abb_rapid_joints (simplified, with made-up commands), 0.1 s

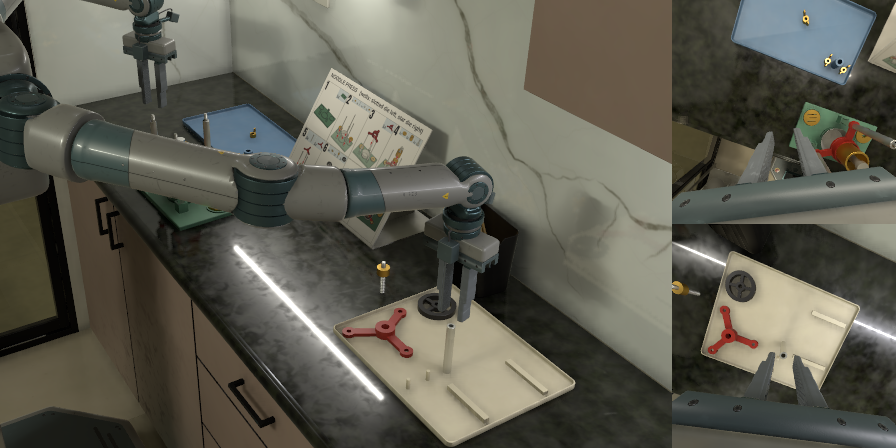R joints 84 56 -90 45 91 -85 -25, 664 -671 151, 0 0 -100, 24 -97 0, 33. L joints 95 64 -99 118 -90 86 -97, 518 360 197, 0 1 -100, 49 -87 0, 37. Torso joints 769. Base. Camera -231 -1686 1140, 46 72 -52, 85 -53 1
T_ROB_R: MoveAbsJ [84.3,55.7,-89.6,44.9,90.8,-84.6,-24.7], v10, fine, tool0;
T_ROB_R: g_MoveTo 33.2;
T_ROB_L: MoveAbsJ [95.2,63.9,-98.6,117.7,-90.3,85.5,-97.0], v10, fine, tool0;
T_ROB_L: g_MoveTo 36.7;
Set_torso [769.0];
Set_base [0.0,0.0,0.0];

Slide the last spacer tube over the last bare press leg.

T_ROB_R: MoveAbsJ [84.0,55.7,-89.6,44.8,90.8,-84.3,-24.8], v20, fine, tool0;
Set_base [0.1,0.0,0.0];
